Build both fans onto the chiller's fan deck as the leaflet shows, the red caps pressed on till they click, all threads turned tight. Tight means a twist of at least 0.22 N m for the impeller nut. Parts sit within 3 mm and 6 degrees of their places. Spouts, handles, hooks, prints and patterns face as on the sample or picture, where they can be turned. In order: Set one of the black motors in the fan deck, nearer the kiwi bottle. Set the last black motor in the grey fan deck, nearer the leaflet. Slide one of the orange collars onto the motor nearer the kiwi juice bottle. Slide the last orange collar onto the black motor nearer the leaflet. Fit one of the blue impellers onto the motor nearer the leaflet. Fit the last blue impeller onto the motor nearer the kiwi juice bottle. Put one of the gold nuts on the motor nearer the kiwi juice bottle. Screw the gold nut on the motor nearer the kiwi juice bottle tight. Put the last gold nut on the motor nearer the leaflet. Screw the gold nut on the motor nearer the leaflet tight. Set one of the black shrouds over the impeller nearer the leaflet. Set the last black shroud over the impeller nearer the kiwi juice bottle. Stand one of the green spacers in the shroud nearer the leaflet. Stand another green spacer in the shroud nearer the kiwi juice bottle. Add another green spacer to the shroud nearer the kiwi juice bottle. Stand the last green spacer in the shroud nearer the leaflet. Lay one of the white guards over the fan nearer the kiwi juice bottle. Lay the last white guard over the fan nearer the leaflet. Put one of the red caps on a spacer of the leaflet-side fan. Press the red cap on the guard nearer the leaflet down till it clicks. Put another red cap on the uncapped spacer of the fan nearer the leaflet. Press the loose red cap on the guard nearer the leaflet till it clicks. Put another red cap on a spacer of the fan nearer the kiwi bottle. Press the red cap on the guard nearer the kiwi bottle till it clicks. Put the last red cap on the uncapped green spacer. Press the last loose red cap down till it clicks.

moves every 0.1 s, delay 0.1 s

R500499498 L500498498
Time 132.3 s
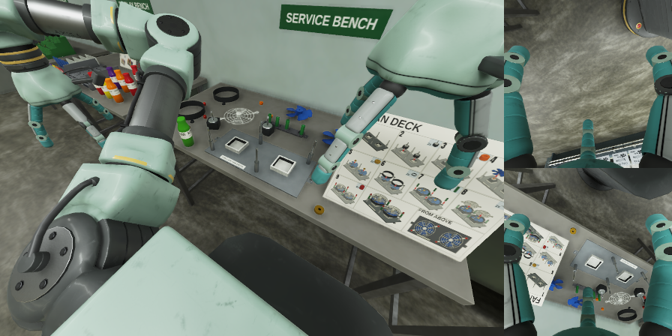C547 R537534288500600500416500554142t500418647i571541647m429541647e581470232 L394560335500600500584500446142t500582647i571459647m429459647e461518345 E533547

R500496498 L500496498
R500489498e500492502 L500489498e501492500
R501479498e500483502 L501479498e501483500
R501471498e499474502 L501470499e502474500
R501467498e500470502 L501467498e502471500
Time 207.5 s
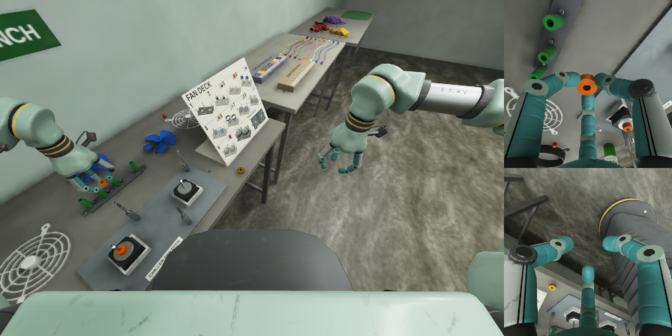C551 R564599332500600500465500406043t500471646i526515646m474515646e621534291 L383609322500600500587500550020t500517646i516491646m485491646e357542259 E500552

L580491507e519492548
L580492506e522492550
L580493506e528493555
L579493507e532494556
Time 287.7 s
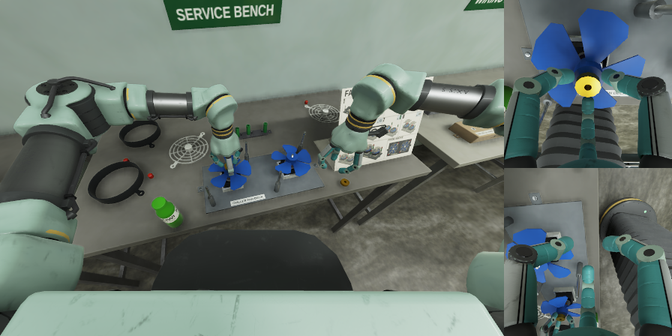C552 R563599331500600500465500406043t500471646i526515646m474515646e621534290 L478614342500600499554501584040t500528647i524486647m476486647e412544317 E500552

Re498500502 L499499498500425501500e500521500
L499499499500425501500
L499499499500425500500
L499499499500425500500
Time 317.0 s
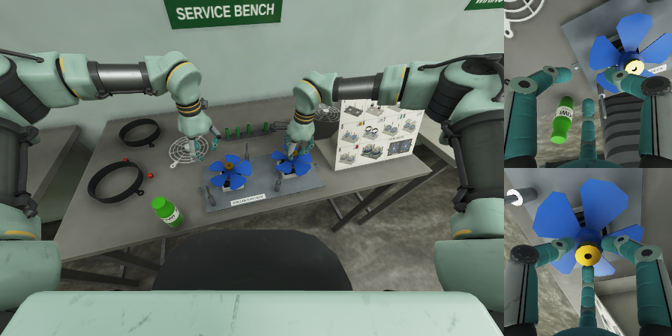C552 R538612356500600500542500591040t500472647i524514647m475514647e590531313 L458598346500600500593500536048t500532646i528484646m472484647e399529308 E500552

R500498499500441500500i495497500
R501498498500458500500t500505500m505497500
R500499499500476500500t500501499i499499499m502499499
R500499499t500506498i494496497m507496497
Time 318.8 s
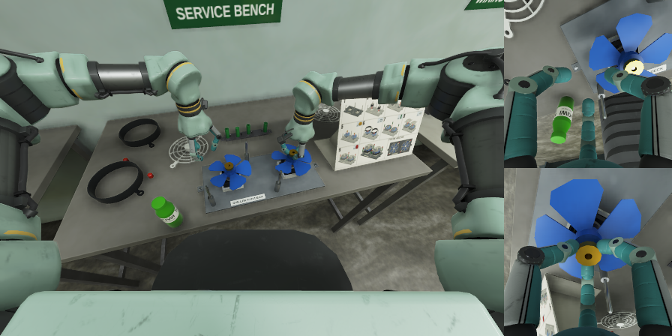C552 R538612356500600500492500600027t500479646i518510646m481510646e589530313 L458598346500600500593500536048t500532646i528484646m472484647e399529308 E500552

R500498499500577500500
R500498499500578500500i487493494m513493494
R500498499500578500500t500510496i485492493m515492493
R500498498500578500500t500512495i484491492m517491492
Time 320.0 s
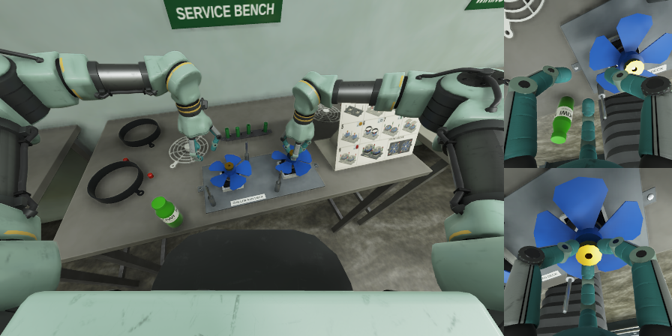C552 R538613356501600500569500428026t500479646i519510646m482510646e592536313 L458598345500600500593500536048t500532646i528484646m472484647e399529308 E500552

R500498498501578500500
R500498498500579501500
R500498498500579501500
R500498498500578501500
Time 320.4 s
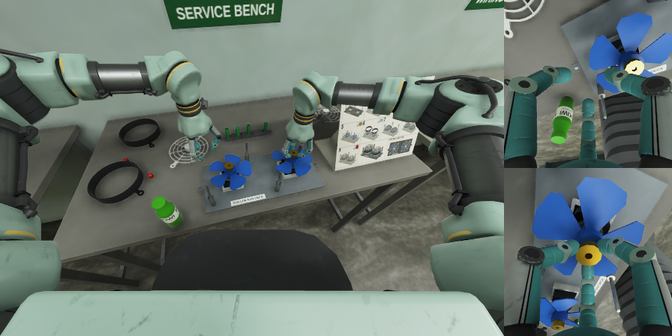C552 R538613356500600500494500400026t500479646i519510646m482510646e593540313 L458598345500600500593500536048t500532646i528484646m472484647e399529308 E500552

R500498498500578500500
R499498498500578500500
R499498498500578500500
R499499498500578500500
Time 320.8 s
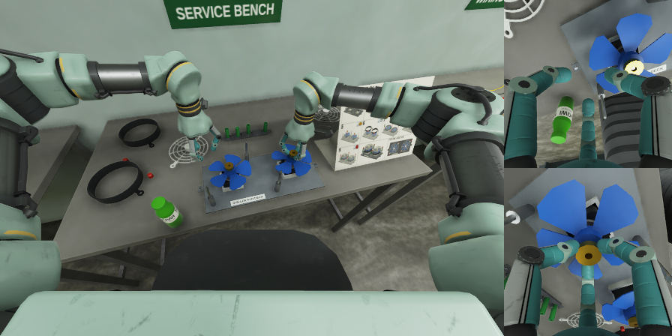C552 R538613356500600500422500437026t500479646i519510646m482510646e593544313 L458598345500600500593500536048t500532646i528484646m472484647e398529308 E500552

R500499498500578500500
R500499498500578500500
R500498498500578500500
R499498498501574500500t500510496i486494494m513493494e497513501
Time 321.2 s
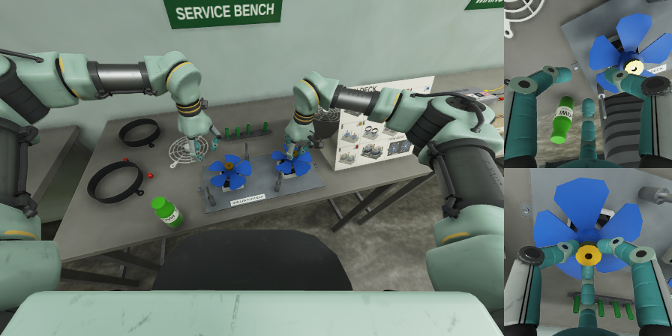C552 R538613356500600500403500525026t500479646i519510646m482510646e594549313 L458598345500600500593500536048t500532646i528484646m472484647e398529308 E500552

Rt500503499i495498498m504498498
R499498498501519500500t500499500i501500500m499500500
R500498498500482500500t500498500i502501500m499501500
R500499498500454500500t500497500i503501500m498501500
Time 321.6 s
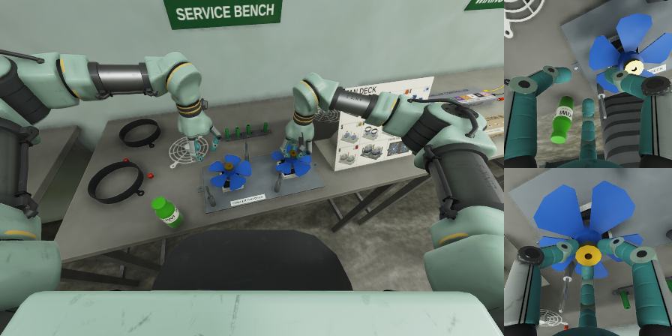C552 R538613356501600501418500557030t500477646i520511646m479511647e594551313 L458599346500600500593500536048t500532646i528484646m472484647e398529308 E500552

R500499499499437500500t500496500i504502500m498502500
R499499499500429500500m499503499
R500499499500426500500
R500498499500425500500t500499500m498502500
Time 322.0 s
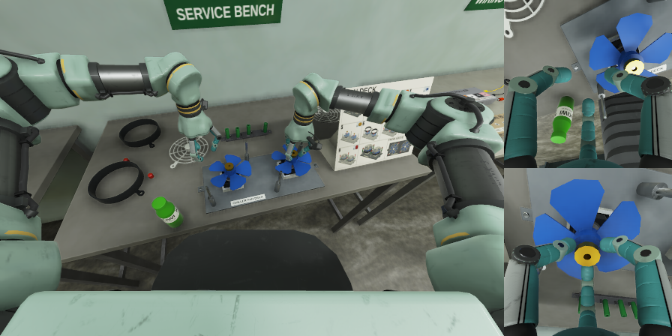C552 R538613356500600500400500491037t500474646i523513646m477513646e594547313 L458599346500600500593500536048t500532646i528484646m472484647e399529308 E500552

R500498499500425500500t500499500i501501500
R500498499500425500500t500499500
R500499499500425500500t500499500
R500499498500424499500t500499500
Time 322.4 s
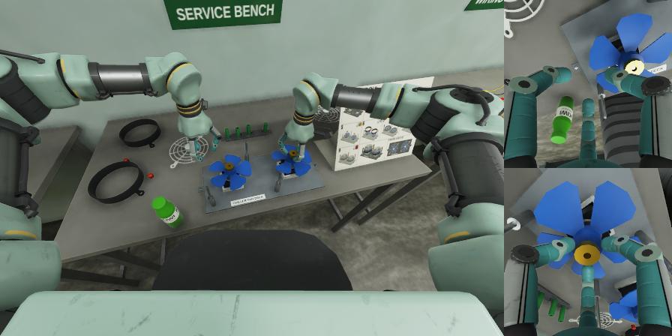C552 R538613356500600500437500423039t500473646i524514646m476514647e593543313 L458599346500600500593500536048t500532646i528484646m472484647e399529308 E500552

R500499498500424499500
R500498498500424500500
R500498499500425500500
R500498499500425500500
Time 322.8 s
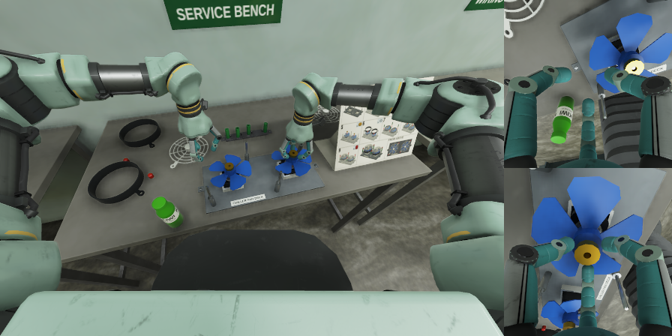C552 R538613356500600500512500401040t500472646i524514646m476514647e592540313 L458599346500600500593500536048t500532646i528484646m472484647e399529308 E500552

R501499499500425500500
R500499498500424500500
R500499498500424500500
R500498499500424500500
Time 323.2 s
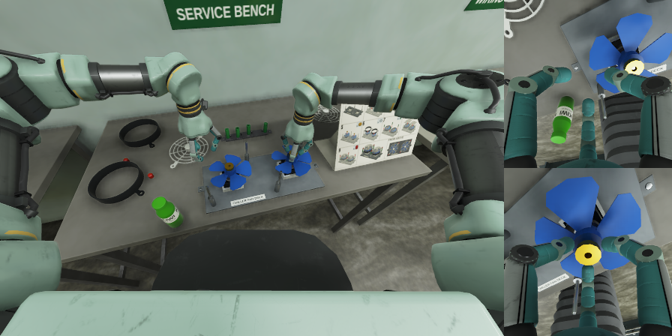C552 R538613356500600500573500432040t500472646i524514646m476514647e592537313 L458599346500600500593500536048t500532646i528484646m472484647e399529308 E500552

R500498499500425500500
R500499499500425500500
R500498499500425500500
R500499498500424500500
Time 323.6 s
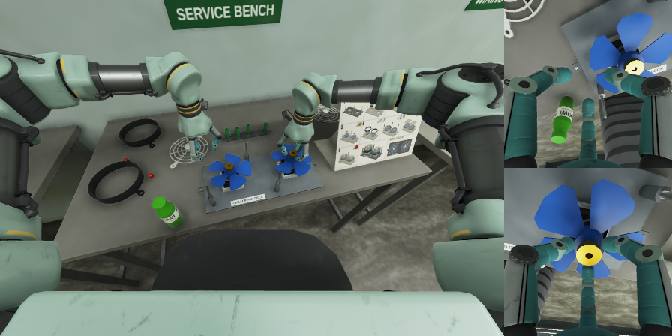C552 R538613356500600500599500515040t500472646i524514646m476514647e591534313 L458599346500600500593500536048t500532646i528484646m472484647e399529308 E500552

R500499498500424500500
R500499498500424500500
R500498499500425500500
R501498499500425499500
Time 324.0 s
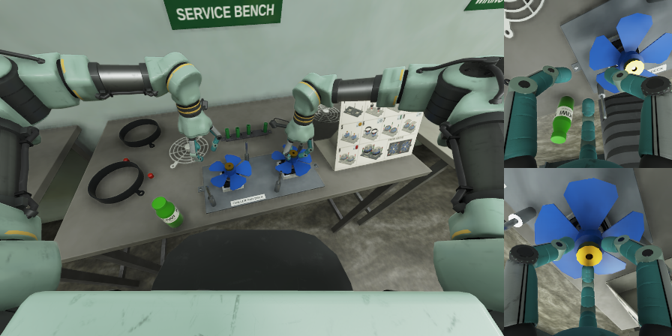C552 R538613356500600500566500575040t500472646i524514646m476514647e590532313 L458599346500600500593500536048t500532646i528484646m472484647e399529308 E500552

R501499499500425499500
R500499499500427500500t500504500i497498500m504498500
R500499498500441500500i496498500
R500498498500458500500t500504500m504498500
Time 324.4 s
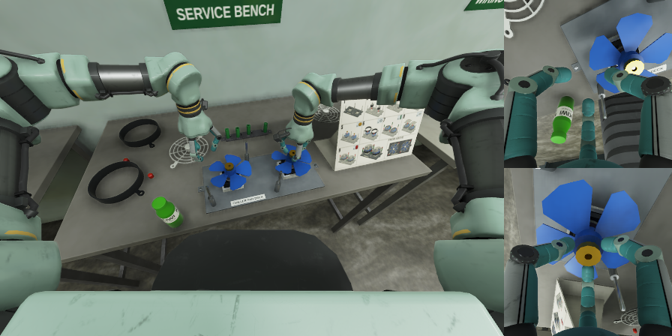C552 R538613356500600500486500599035t500475646i522513646m478513647e589530313 L458599346500600500593500536048t500532646i528484646m472484647e399529308 E500552

R500498498500476500500t500504500i496498500m504497500
Rt500501500i499500500m502499500
R500499499t500503499i495497498m507497497
Rt500507497i490494495m513494494
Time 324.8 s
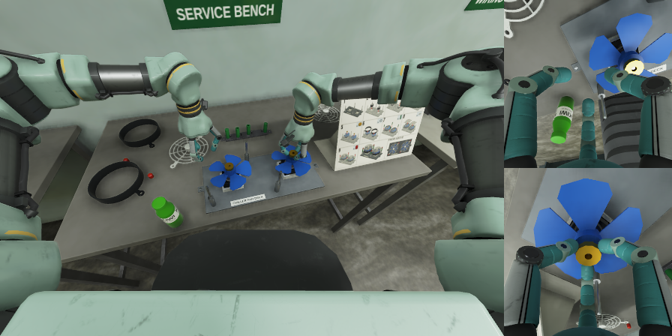C552 R538613356500600500466500594031t500477646i520512647m478511647e589529313 L458599346500600500593500536048t500532646i528484646m472484647e399529308 E500552

Rt500508496i489493494m513493493
Rt500505497i491495496m511495495
R500498498500504500500t500506497i490494495m512495494
R499498498500523500500m512495495
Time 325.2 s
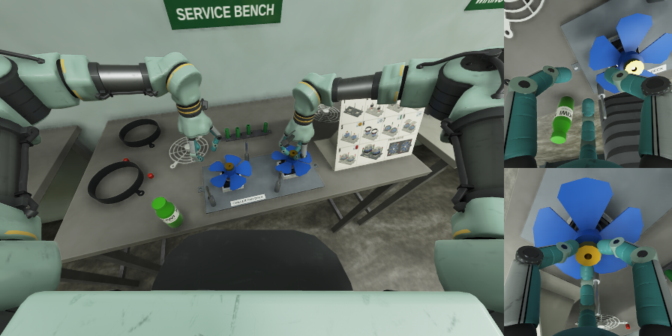C552 R538613356500600500466500594028t500479645i519511645m480510646e589530313 L458599346500600500593500536048t500532646i528484646m472484647e399529308 E500552

R499498498500546500500
R499498498501564500500t500507497i489495495
R499498498501573500500t500509497i487494494m514493494
R499498498501576500500t500510496i485493493m516492492
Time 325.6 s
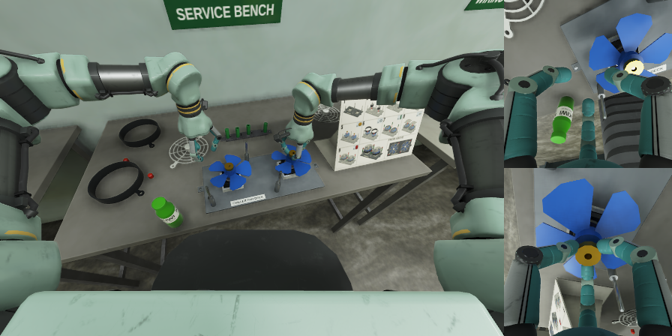C552 R538613356500600500510500599027t500479645i519510645m480510646e589530313 L458599345500600500593500536048t500532646i528484646m472484647e398529308 E500552

R499498498500578500500t500510496m516491492
R499498499500578501500i484492492
R500498499500578501500
R500498499501578500500
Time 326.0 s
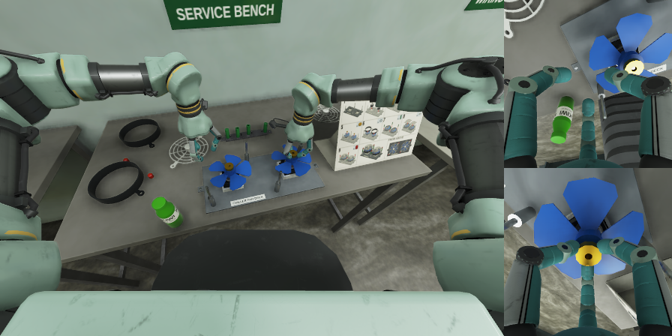C552 R538613356500600500585500552027t500480645i519510645m481510646e590533313 L458599346500600500593500536048t500532646i528484646m472484647e399529308 E500552

R500498499501578500500
R499498499501578500500
R499498499500578500500
R500498499500578500500
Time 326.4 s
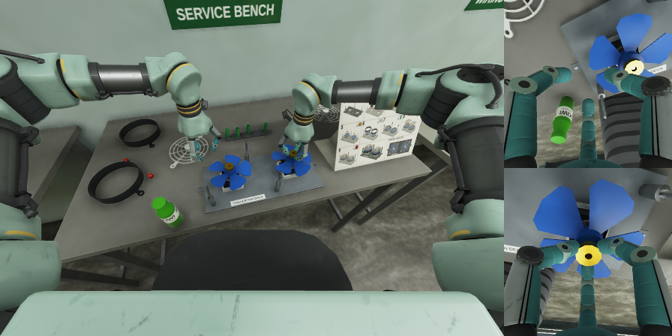C552 R538613356500600500598500483027t500480645i519510645m481510646e591535313 L458599346500600500593500536048t500532646i528484646m472484647e399529308 E500552

R500498499500578500500
R500498498501578500500
R500498498501579500500i483493492
R500498498501579500500
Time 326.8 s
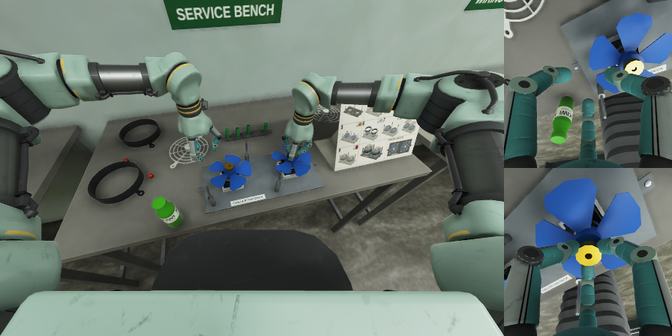C552 R538613356501600500554500416027t500480645i519510645m481510646e591538313 L458599346500600500593500536048t500532646i528484646m472484647e399529308 E500552

R500498498500579501500
R500498498500578501500
R500498498500578500500
R500498498500578500500
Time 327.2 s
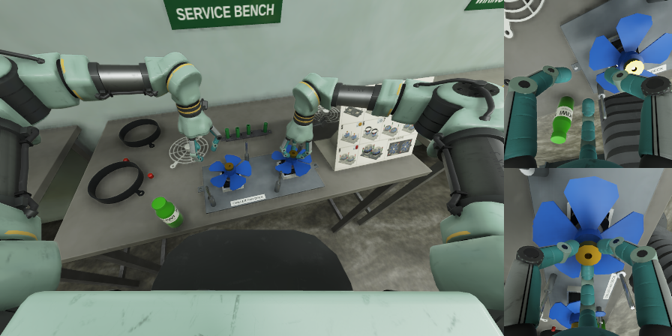C552 R538613356500600500474500403027t500479645i519510645m481510646e593541313 L458599345500600500593500536048t500532646i528484646m472484647e399529308 E500552

R500498498500578500500
R500498498500578500500
R500498498501578500500
R500498498500578500500e497512502
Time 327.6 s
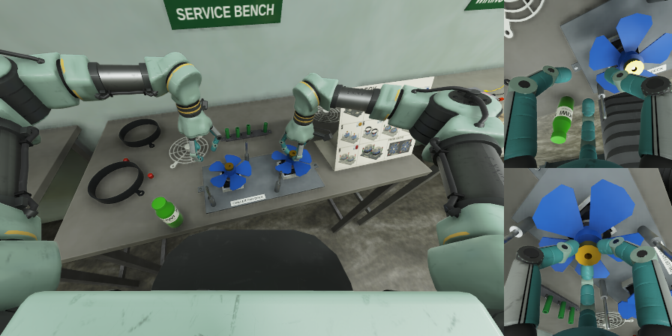C552 R538614356500600500407500463027t500479645i519510645m481510646e593546313 L458599345500600500593500536048t500532646i528484646m472484647e399529308 E500552

R500498498500578500500
R500498498500578500500
R499498498501574500500t500508497i487496495m512494495
Rt500503499i496498498m504498498
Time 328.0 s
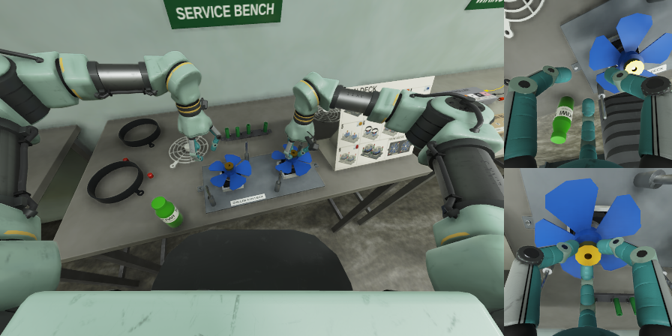C552 R538613356501600500406501534027t500479645i518510645m481510646e593548313 L458598345500600500593500536048t500532646i528484646m472484647e399529308 E500552

R499498498501519500500t500499500i501500500m499500500
R500498498500482500500t500498500i502501500m499501500
R500499498500454500500t500497500i503502500m498501500
R500499499500437500500t500497500
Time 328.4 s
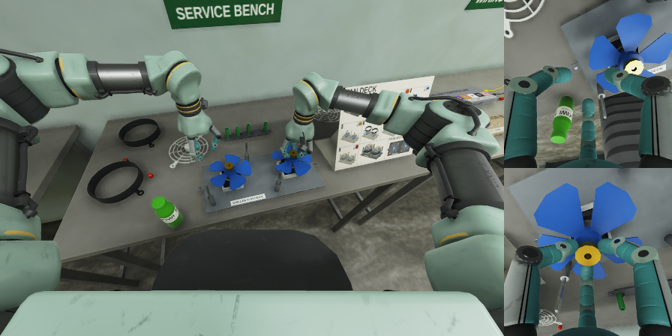C552 R538613356501600500411500545032t500477646i520512646m478511646e594549313 L458598346500600500593500536048t500532646i528484646m472484647e399529308 E500552

R500499499500429500500
R500498499500426500500t500498500i502501500m498502500
R500498499500425500500
R500498499500425499500t500498501i502501501m499502500
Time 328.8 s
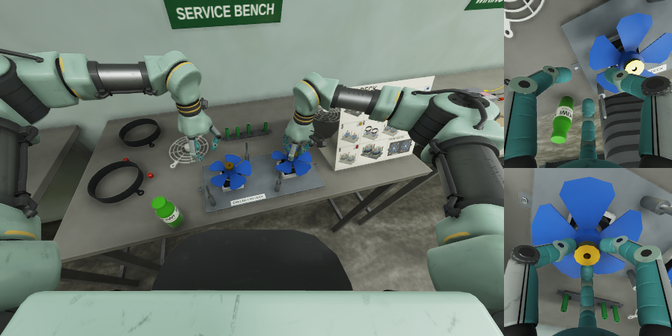C552 R538613356500600501404500471037t500474646i523513646m476512646e594545313 L458598346500600500593500536048t500532646i528484646m472484647e399529308 E500552

R500499498500425499500
R500499498500425499500t500498501
R500499498500425500500t500499500
R500498499499424500500m499501500
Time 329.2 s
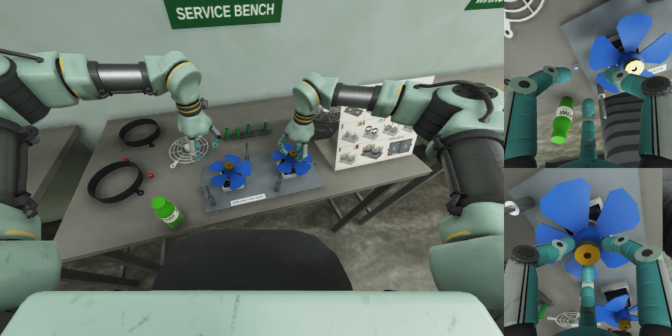C552 R538613356501600501454501411039t500472647i524514647m476513646e593541313 L458598346500600500593500536048t500532646i528484646m472484647e399529308 E500552

R500498499500424500500
R500498499500424500500
R500498498500425500500
R500498498500425500500
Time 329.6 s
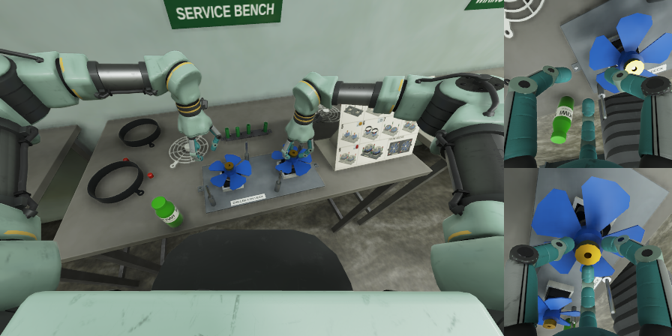C552 R538613356500600500523500403040t500472646i524514647m475514646e592539313 L458598346500600500593500536048t500532646i528484646m472484647e399529308 E500552

R501499498500425499500
R500498499500425500500
R500499499500424499500
R500499499500424500500
